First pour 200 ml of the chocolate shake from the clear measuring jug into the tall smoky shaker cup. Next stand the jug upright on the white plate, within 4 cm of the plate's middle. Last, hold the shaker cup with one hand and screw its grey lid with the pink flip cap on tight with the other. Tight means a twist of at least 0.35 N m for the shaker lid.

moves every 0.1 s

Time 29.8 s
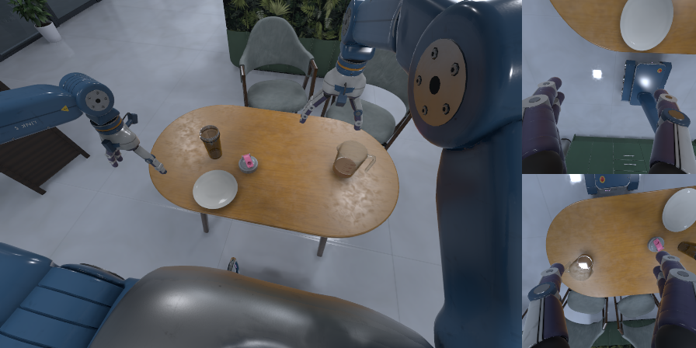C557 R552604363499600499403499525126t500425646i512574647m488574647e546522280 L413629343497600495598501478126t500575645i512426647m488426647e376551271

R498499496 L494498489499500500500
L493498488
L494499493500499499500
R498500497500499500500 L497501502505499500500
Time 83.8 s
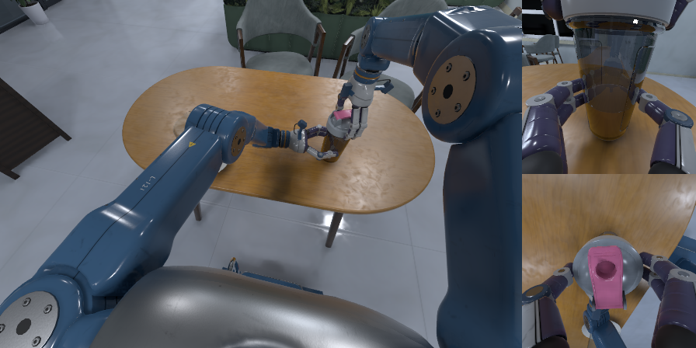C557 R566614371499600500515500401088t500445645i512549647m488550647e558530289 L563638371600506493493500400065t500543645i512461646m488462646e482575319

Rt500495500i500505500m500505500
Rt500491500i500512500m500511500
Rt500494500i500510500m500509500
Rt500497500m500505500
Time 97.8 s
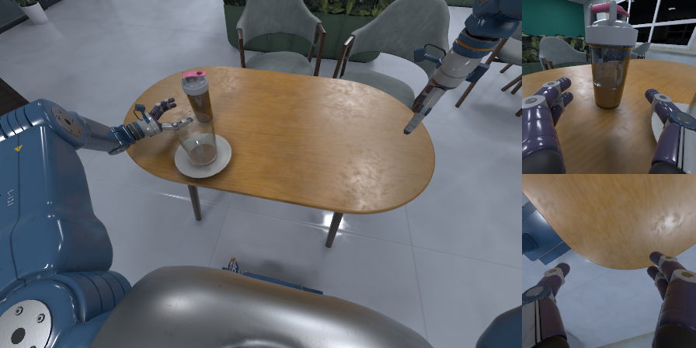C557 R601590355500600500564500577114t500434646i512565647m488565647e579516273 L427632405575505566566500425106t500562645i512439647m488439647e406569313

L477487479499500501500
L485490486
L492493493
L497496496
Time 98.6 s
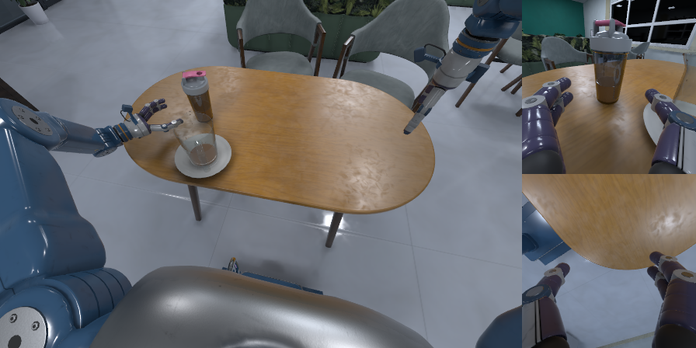C557 R601590355500600500564500577114t500434646i512565647m488565647e579515273 L422630400575506566566500425106t500562645i512439647m488439647e398566307

hold
hold
hold
hold
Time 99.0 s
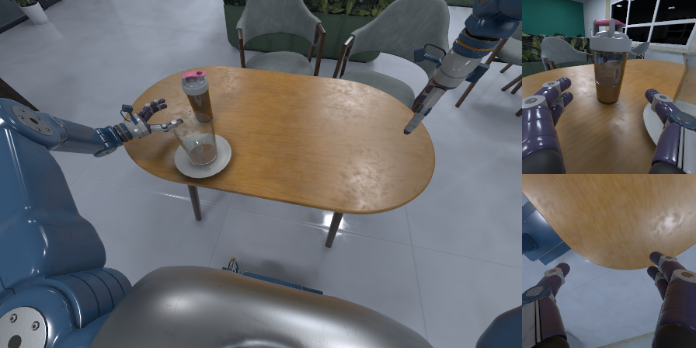C557 R601590355500600500564500577114t500434646i512565647m488565647e579515273 L422630400575506566566500425106t500562645i512439647m488439647e398566307

hold
hold
hold
hold
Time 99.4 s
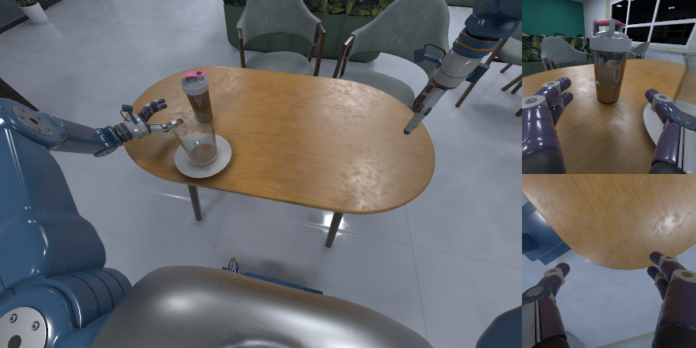C557 R601590355500600500564500577114t500434646i512565647m488565647e579515273 L422630400575506566566500425106t500562645i512439647m488439647e398566307

hold
hold
hold
hold
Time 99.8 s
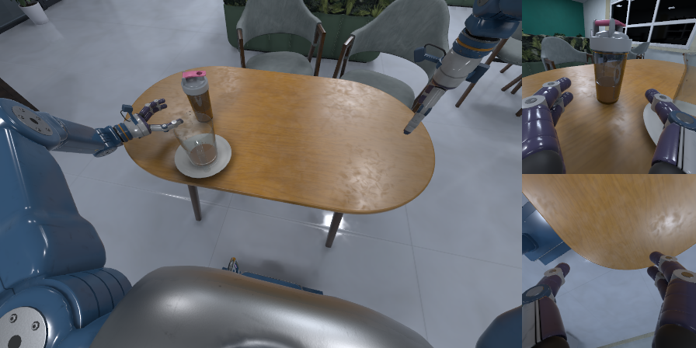C557 R601590355500600500564500577114t500434646i512565647m488565647e579515273 L422630400575506566566500425106t500562645i512439647m488439647e398566307

done
